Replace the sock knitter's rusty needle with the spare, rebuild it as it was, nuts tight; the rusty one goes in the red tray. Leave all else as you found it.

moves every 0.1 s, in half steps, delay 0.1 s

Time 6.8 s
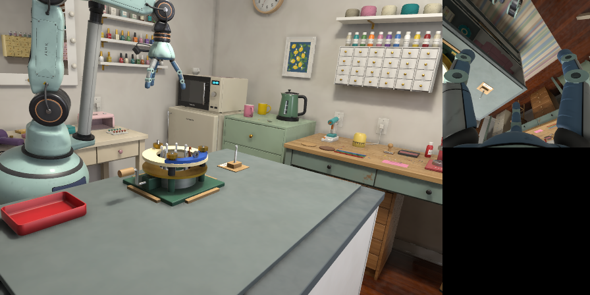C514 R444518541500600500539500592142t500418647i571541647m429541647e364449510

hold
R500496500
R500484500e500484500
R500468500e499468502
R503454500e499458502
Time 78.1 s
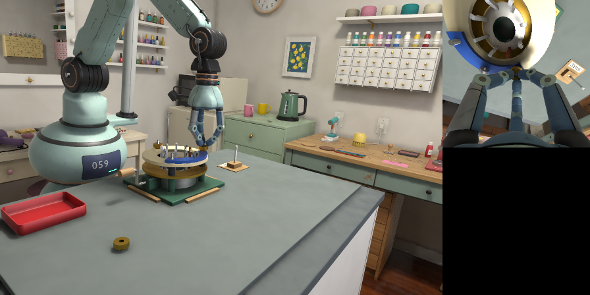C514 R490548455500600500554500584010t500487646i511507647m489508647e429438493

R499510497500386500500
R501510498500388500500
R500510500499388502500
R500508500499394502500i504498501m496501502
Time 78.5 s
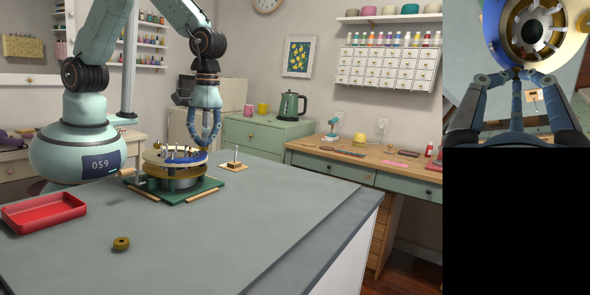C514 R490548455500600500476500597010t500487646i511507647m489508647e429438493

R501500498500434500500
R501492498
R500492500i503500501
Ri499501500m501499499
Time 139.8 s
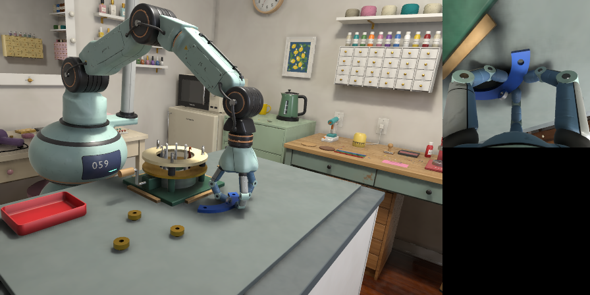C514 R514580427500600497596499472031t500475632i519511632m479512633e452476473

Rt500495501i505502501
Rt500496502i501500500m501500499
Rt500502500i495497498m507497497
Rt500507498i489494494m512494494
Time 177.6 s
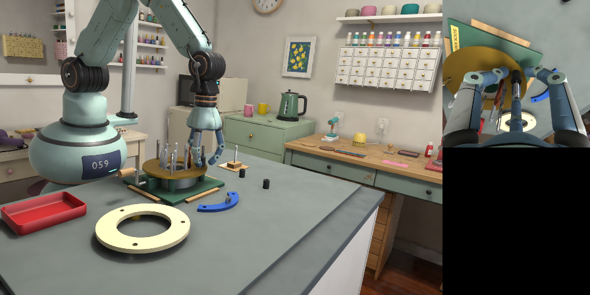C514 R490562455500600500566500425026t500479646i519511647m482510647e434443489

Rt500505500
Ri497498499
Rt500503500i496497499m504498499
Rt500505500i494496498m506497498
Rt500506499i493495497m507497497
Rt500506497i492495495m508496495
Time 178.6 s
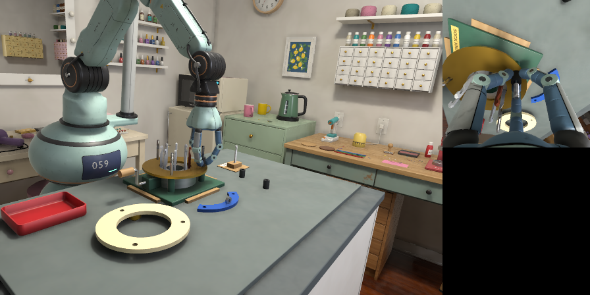C514 R490562455500600500566500425012t500486646i513507647m487507647e434443489

R500458500
R500448500
R500448500
R500450500
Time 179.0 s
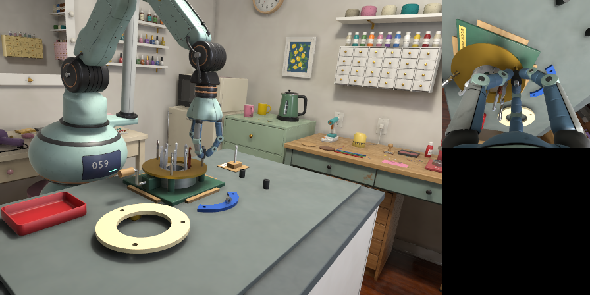C514 R490554455500600500566500425012t500486646i513507646m487507646e431440491

R504452502
R525464512
R553480524
R575506534
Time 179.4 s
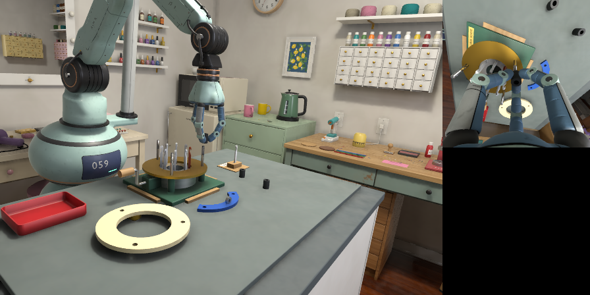C514 R492544456500600500566500425012t500486646i513507646m487507646e428438494

R584524538
R589536541
R586540542
R585544541
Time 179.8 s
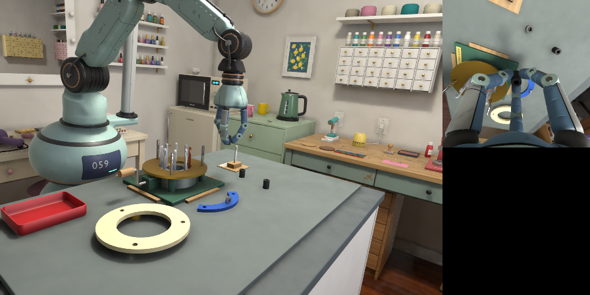C514 R509548463499600500566500425012t500486646i513507646m487507646e440445495

R584546538
R582548538
R581550539
R579552539
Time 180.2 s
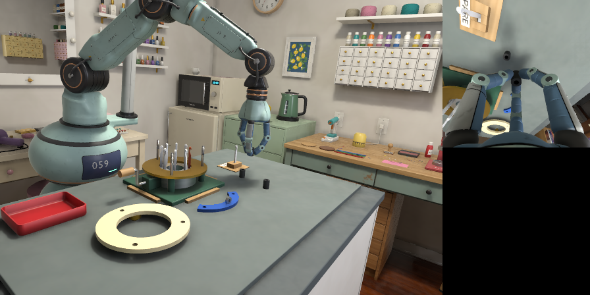C514 R527558472499600500566500425012t500486646i513507646m487507646e453459496

R573552533
R558548527
R545546521
R524536511
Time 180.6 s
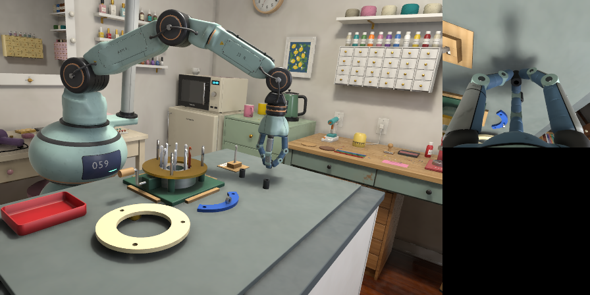C514 R543569480499600500566500425012t500486646i513507646m487507646e465476499

R507530503
R501518498
R500510500
R500504500
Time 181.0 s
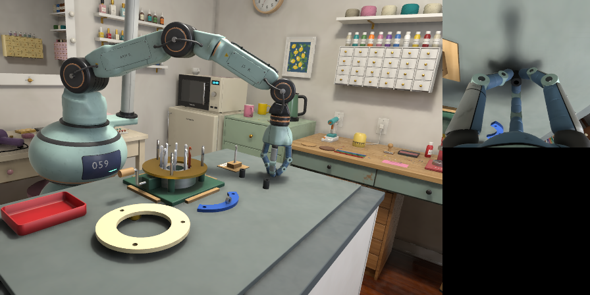C514 R546575481500600500566500425012t500486646i513507646m487507646e467482500

hold
hold
Rt500493500i506503500m494503500
Rt500488500i510506500m490506500
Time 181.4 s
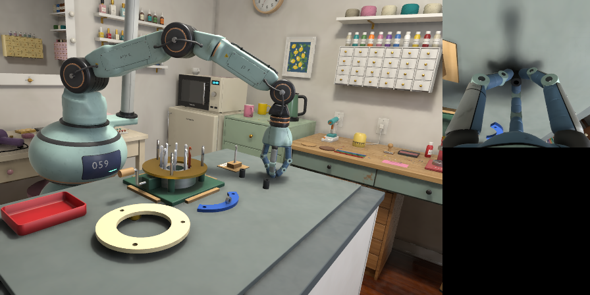C514 R546576481500600500566500425012t500486646i513506646m487507646e467482500

Rt500485499i511506499m490506499
Rt500496500i505503500m495503500
Rt500503501i499500501m501500501
Rt500506501i496499501m503498501
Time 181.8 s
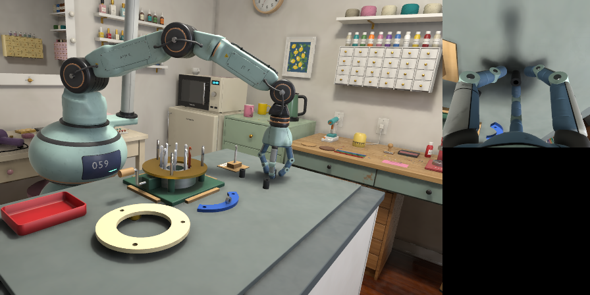C514 R546576481500600500566500425035t500473646i522512646m478512646e467482500

R500502500
Rt500502500i498499500m502499500
hold
hold
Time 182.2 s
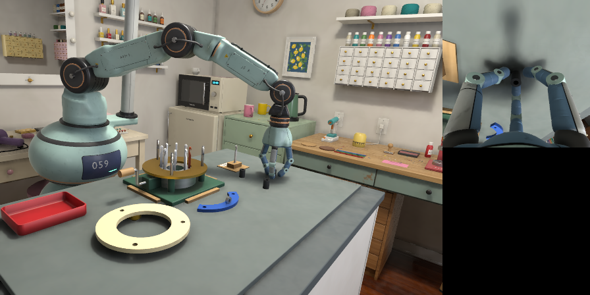C514 R546576481500600500566500425026t500479647i518511647m481511647e467482500

hold
R500482500t500488500i510506500m490506500
R500464500t500476500i521512500m479512500
R500454500t500467500i529517500m471517500
R498456499500498500500t500464500i532519500m468519500
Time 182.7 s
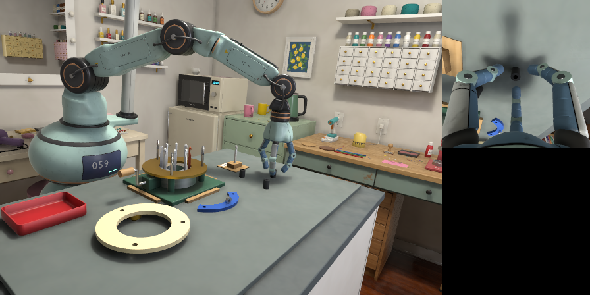C514 R546571481500600500566500425059t500461647i532518647m468519647e467480500

R491442496500484500500t500464499i533519499m467519499
R477432492500468500500t500467494i533519492m467519492
R457430483500462500500t500466485i533519484m467519484
R437432473499460502500t500471482i527516482m473515482
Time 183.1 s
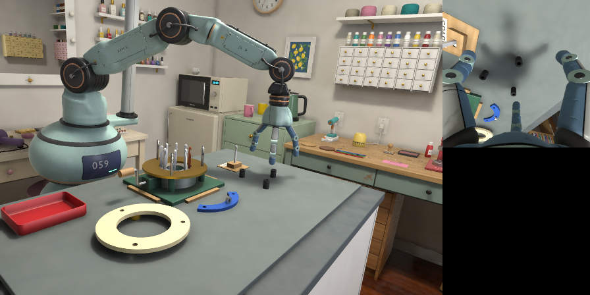C514 R543558480501600500577499436142t500415644i573542644m427542644e463472500

R426444470501460503500m483510487
R418454467501460503500
R413464464500460500500t500494494
R410470465500462500500
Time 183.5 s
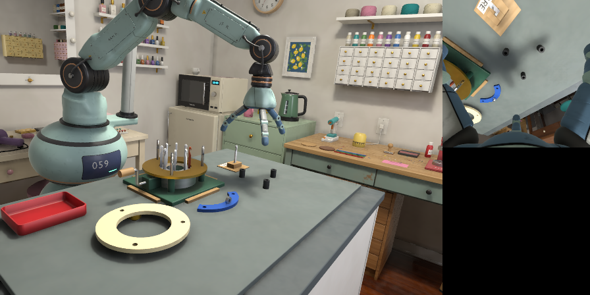C514 R526547473500600500592500462142t500392628i593554630m406554630e451455498

R407474464499460502500
R407480462499460502500
R407484462499460502500
R409488463499462502500
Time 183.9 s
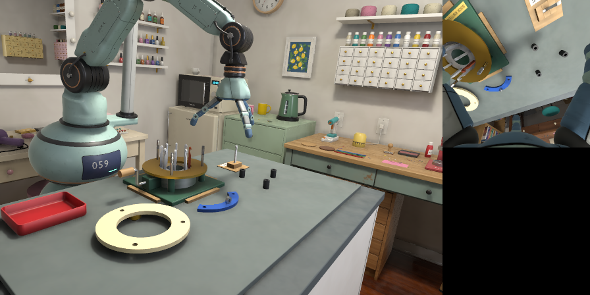C514 R506542465501600500600499491142t500391627i593554630m406555630e437442497

R407492462499462502500
R407496462499462502500
R407500462499460502500
R413504464499460502500
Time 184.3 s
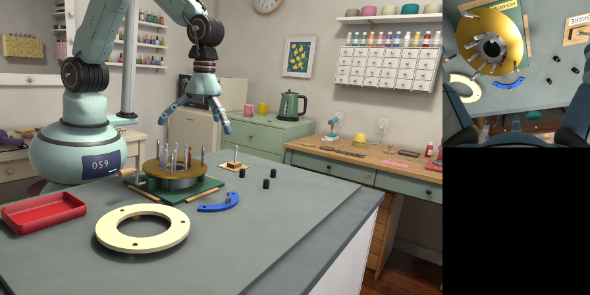C514 R486540457501600500598499520142t500391627i593554630m406555630e424434496

R429512472499462502500
R449520481499466502500
R472516489499478502500
R489506495499490502500
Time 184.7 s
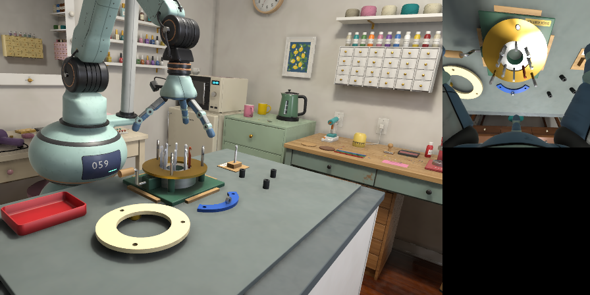C514 R472543451501600500589499545142t500391627i593554630m406555630e417431496

hold
hold
hold
R502514501
R501530503
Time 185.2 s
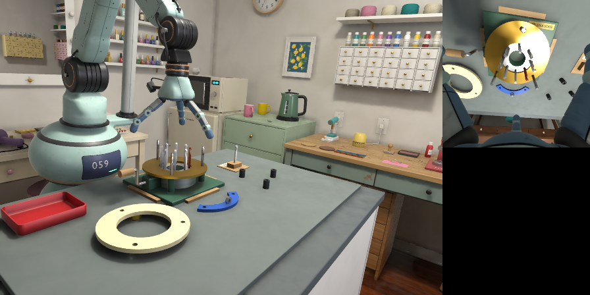C514 R472544451500600500588500547142t500391627i593554630m406555630e417431495

R502542501
R500546500
R500550500
R500550500500500500500
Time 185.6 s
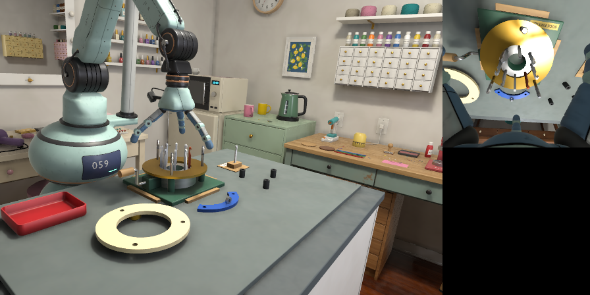C514 R472552451500600500588500547142t500391627i593554630m406555630e420434493

R500550500
R500548500
R500550500
R499546502
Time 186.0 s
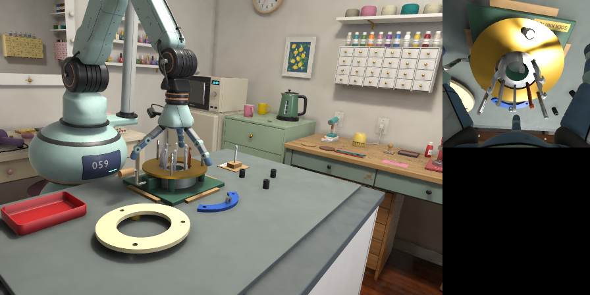C514 R472563451500600500588500547142t500391627i593554630m406555630e425438489

R499536502
R500524500
hold
hold
